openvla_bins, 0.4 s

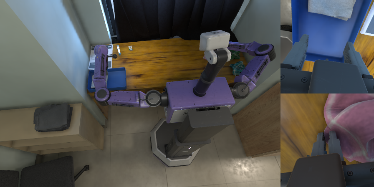R 659 -295 1446, 5 40 92, 13 -91 39, 11. L -267 -186 1267, -2 48 88, -9 -88 47, 70. Base. Camera 1179, -4 -47 -88

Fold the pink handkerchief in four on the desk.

129 128 129 129 126 129 15 128 128 128 128 128 128 190 128 128 128
